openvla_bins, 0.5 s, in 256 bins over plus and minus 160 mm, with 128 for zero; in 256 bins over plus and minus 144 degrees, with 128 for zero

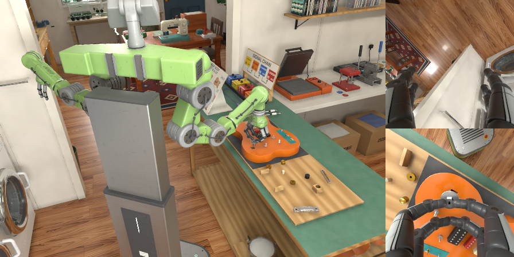R 328 56 1516, 5 85 52, -75 -31 58, 9, tips 19 -12 131, 18 12 130, -18 6 131, -18 -5 131. L -826 -241 1727, -2 43 90, -45 80 -39, 126, tips 18 74 147, 18 -74 147, -18 -74 147, -18 74 147. Base. Camera 966, -5 -85 -52

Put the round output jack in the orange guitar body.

125 127 132 128 128 128 0 128 128 128 128 128 128 128 128 128 128 128 128 128 128 128 128 128 128 255 128 128 128 128 128 128 128 128 128 128 128 128 128 128 128
